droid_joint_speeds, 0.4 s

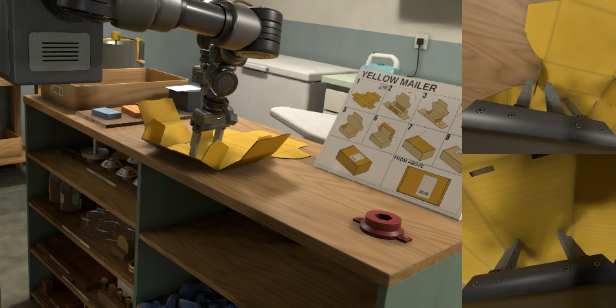R joints 80 6 -103 80 -64 -2 62, 510 0 16, -4 20 -98, -98 -20 0, 73. L joints 98 9 -122 72 -63 18 -14, 607 135 97, 0 -1 -100, 19 -98 1, 26. Torso joints 804. Base. Camera -338 -1216 454, 59 76 -29, 80 -59 8

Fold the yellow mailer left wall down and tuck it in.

[0.00, 0.00, 0.00, 0.00, 0.00, 0.00, 0.00, 0.33, -0.18, -0.07, -0.06, -0.18, 0.08, -0.05, -0.06, 0.77, 0.000, 0.000, 0.000, 0.000]
